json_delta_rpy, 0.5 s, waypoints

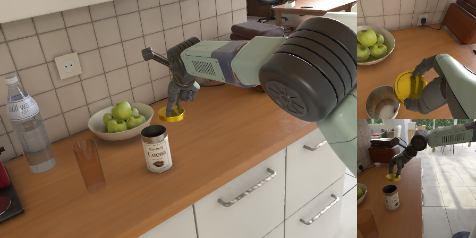R 472 527 1035, 4 39 -92, 100 -9 0, 55, tips 16 15 125, 23 78 126, 6 92 125, -10 43 56, -22 42 50. Camera -378 315 1434, 87 20 -45, 16 -98 -13

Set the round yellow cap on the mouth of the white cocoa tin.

{"arm": {"position": {"x": -37.0, "y": 52.2, "z": -15.0}, "rotation": {"roll": -3.4, "pitch": -1.0, "yaw": -0.1}, "grip": 0.42, "thumb": {"thumb_x": 0.4, "thumb_y": 13.1, "thumb_z": -1.8}, "index": {"index_x": 0.2, "index_y": 0.3, "index_z": -0.5}, "middle": {"middle_x": 0.0, "middle_y": -12.1, "middle_z": -1.1}, "ring": {"ring_x": -0.2, "ring_y": 0.3, "ring_z": -0.2}, "little": {"little_x": 0.6, "little_y": -0.9, "little_z": 0.5}}}
